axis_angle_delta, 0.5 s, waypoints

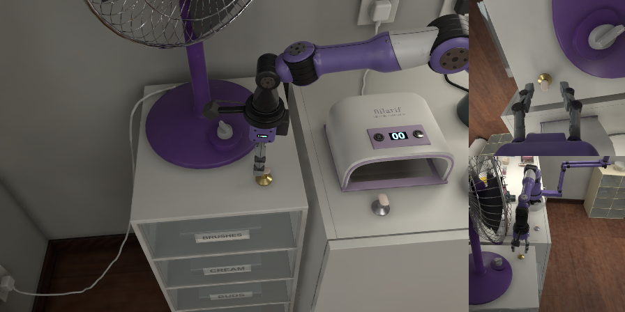R 456 -75 61, 7 -1 -100, -14 -99 0, 46. Camera 502 435 687, 0 -64 -77, -100 6 -5

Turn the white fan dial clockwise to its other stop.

position: 4.7 -4.9 3.3; rotation: -0.20 -0.92 -0.34 21.4
